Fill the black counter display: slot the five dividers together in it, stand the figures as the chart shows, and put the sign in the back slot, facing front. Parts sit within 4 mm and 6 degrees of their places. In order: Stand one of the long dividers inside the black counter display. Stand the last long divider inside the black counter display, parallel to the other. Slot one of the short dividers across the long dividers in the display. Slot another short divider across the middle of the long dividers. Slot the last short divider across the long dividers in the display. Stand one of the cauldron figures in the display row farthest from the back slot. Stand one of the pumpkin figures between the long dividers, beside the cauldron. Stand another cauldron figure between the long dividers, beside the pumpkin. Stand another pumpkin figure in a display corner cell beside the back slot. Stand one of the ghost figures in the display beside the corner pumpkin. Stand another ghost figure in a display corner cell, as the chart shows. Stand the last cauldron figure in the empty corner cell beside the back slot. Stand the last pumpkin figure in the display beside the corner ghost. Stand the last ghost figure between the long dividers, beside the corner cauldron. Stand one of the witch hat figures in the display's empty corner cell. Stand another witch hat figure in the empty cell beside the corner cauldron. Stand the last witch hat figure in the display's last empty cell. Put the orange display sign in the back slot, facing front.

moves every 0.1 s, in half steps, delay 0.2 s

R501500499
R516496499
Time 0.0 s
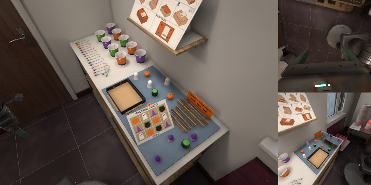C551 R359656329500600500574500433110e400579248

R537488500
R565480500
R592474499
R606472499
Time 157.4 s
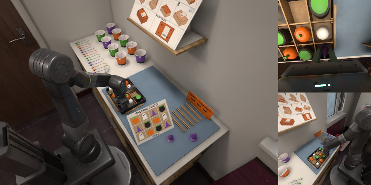C551 R466711391500600500554500416034e425581348

hold
hold
hold
R501480498
R501460498
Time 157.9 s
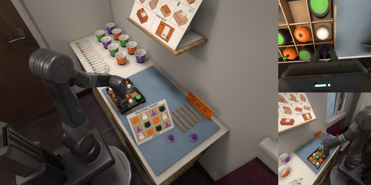C551 R466711391500600500554500416031e425581348

R501446498
R502442497
R520436486
R539432472500500500514
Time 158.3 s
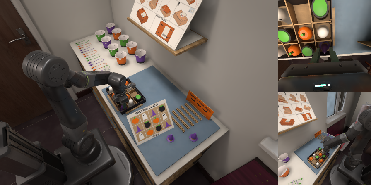C551 R466704391500600500554500416031e422580342

R556434459
R566438451
R571444446
R574450444
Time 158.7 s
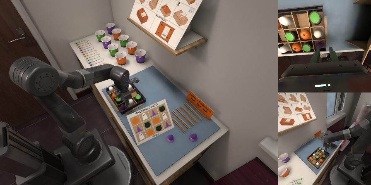C551 R473690386500600500554501416031e418579333

R576460440
R579470437
R582486435
R584502436
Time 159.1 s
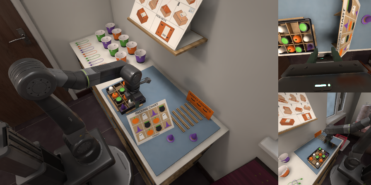C551 R489679374499600501554501416045e418579331

R583520437
R582532439
R582540439
R582544444
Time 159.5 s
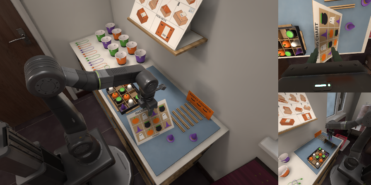C551 R506678360499600501554501416045e427580334

R581548445
R577550448
R569550453
R558546460
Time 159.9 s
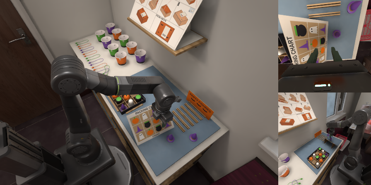C551 R524687347499600501554501416045e444583337

R539536472
R521524484
R506512494
hold
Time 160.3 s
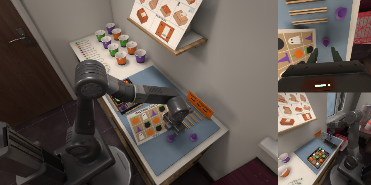C551 R536697339499600500554501416045e458589337

hold
hold
hold
hold
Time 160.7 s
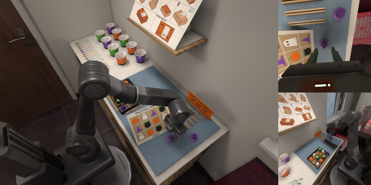C551 R537699338500600500554500416045e460589337

R497498501
R496496502
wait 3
R498514499
R499532502
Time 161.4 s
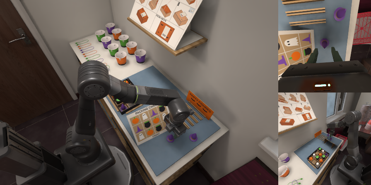C551 R537698338500600500554500416045e460589337

R499548502
R497552501
R497544501
R498528499
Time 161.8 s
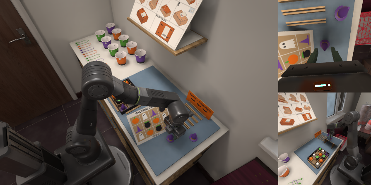C551 R537705338500600500554500416045e463591338

R498514499
hold
R497498501
R497498501500500500477
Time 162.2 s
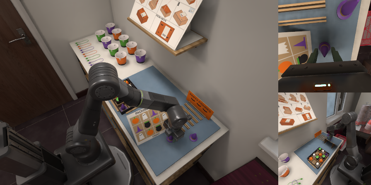C551 R537712338500600500554500416045e467593339

hold
hold
hold
hold
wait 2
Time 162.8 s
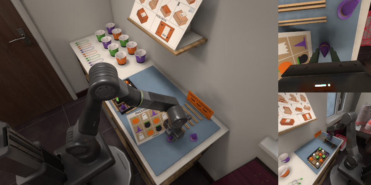C551 R537712338499600500554500416027e467593339

R497498501501500498496
hold
hold
R498498499
hold
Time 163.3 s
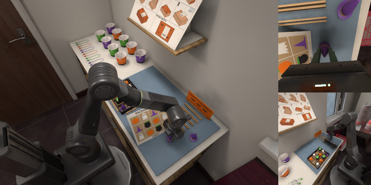C551 R537712338500600501554500416026e467593339

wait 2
R495480504500500500505
R488460512
R472438528
R458424545
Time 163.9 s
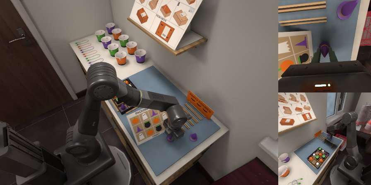C551 R537709339500600501554500416026e466592339

R449418556
R445422558
R444426560
R443426562
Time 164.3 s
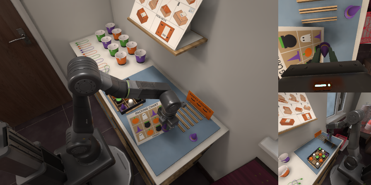C551 R528694349501600500554500416026e452586339

R445426563
R447428564
R448446569
R447470575
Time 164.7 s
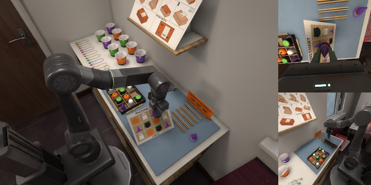C551 R516678362500600500554500416026e437582338

R447500583
R448520590
R449536591
R449542588
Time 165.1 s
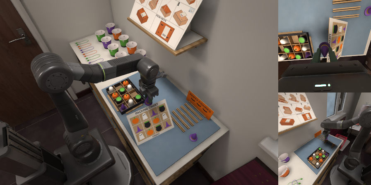C551 R505673379500600500554500416026e429580338

R450546586
R451548585
R453552584
R454554582
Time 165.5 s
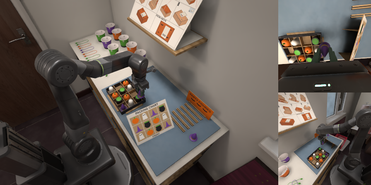C551 R494682398500600500554500416026e430582345

R458556573
R464552562
R476542541
R488530521
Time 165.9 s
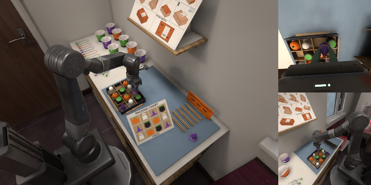C551 R485694415500600500554500416026e432584356

R495514504
hold
R499498497
hold
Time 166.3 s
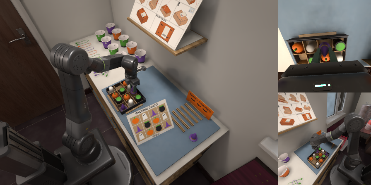C551 R483700420500600500554500416026e433587363

hold
hold
hold
R502498497
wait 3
R498514499
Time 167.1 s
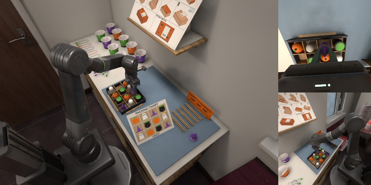C551 R483700419500600500554500416026e434587362

R498528499
R499538497
R499540497
R499536497
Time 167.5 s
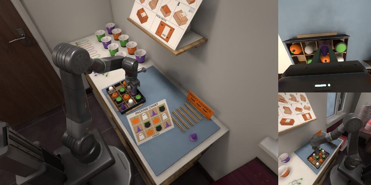C551 R483704419500600500554500416026e434587364

R498526499500500500510
R498512499500500500505
hold
R501500498
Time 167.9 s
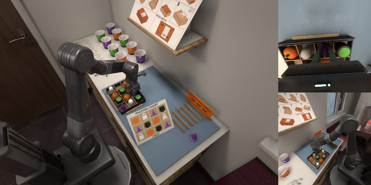C551 R483711419500600500554500416026e437589368

hold
hold
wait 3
R498478499
R498458499
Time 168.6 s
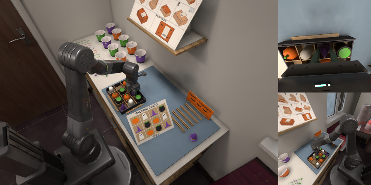C551 R483711419500600500554500416031e437590369

R499446497
R503446495
R522454485
R548464473
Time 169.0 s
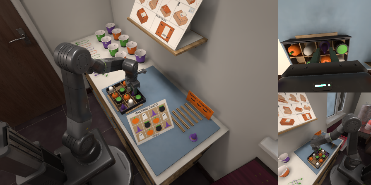C551 R483704419500600500554500416031e435588365

R573476459
R587484454500500500514
R595492452
R597494453
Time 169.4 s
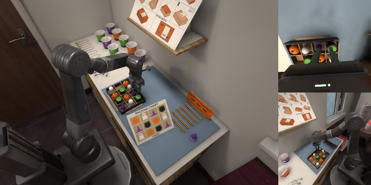C551 R492696414500600500554500416031e436586360

R600496459
R602496465
R601498462
R596498454
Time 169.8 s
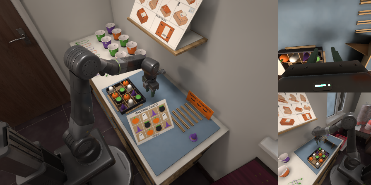C551 R513695405499600501554501416045e447589360

R585500441
R574500425
R566500416
R561500411
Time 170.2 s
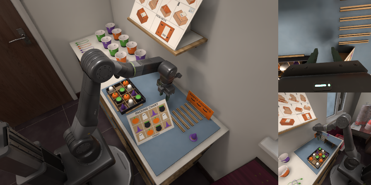C551 R534695395499600501554501416045e459594360

R558502409
R556502408
R556502408
R556502408
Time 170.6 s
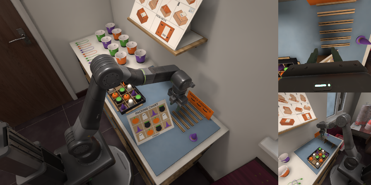C551 R548695376500600501554501416045e467596354

R553504408
R551504409
R548506414
R542508425
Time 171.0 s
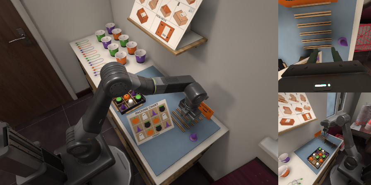C551 R560696356500600501554501416045e476600346

R529510447
R515508470
R505504487
hold
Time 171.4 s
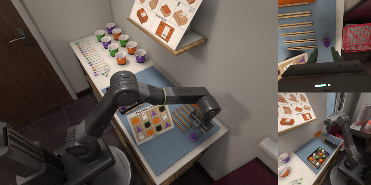C551 R569698340500600501554501416045e483605340

hold
hold
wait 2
R495496504
hold
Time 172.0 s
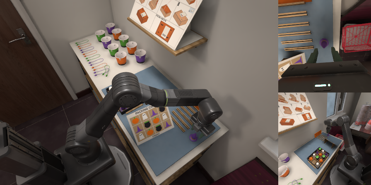C551 R570699338500600500554500416045e484605340

R496498502
hold
hold
R499514502
R501530503
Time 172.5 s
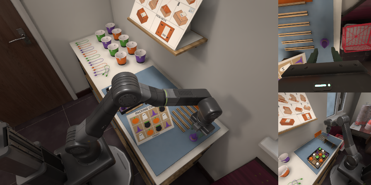C551 R570699339500600500554500416045e484605340

R499546502
R497550501
R497542501
R497530501
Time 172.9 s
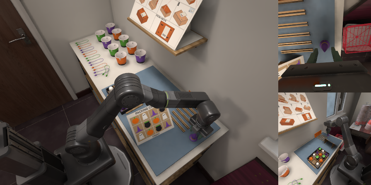C551 R570706339500600500554501416045e486607340

R497514501
hold
hold
R497498501500500500477
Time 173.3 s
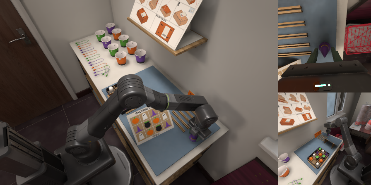C551 R570712339500600500554501416045e489609341

hold
hold
hold
hold
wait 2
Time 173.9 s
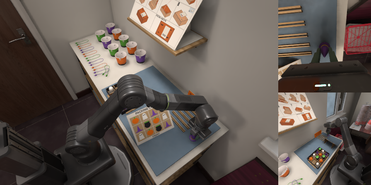C551 R570712339500600501554501416027e489609341

hold
R495486504498500499505
R491474516
R475466543
R458468573
R447472592
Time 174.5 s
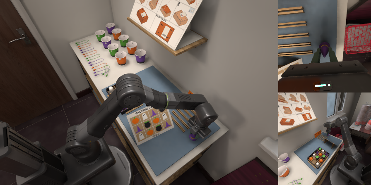C551 R570709340500600500554500416026e487608341

R442478596
R440482595
R438484594
R437484595502500501500
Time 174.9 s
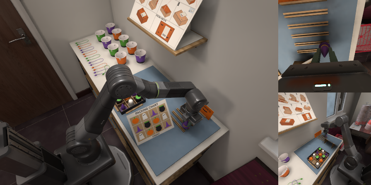C551 R560704358500600499554499416026e478602349

R436484594
R431486590
R429484586
R425484584
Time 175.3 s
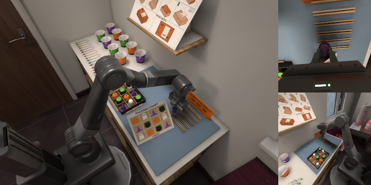C551 R547701379500600500554500416026e468598356

R420484581
R417482574
R412482567
R406482558
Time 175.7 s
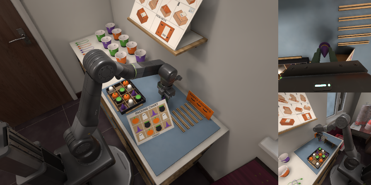C551 R531698397500600500554500416026e458594361

R400482553
R397482546
R395486541
R394490538
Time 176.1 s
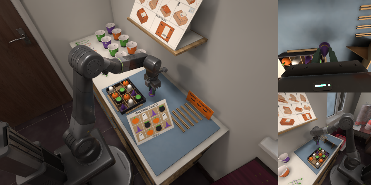C551 R511694411500600500554500416026e446590363

R394492538
R395496541
R397502542
R398506544
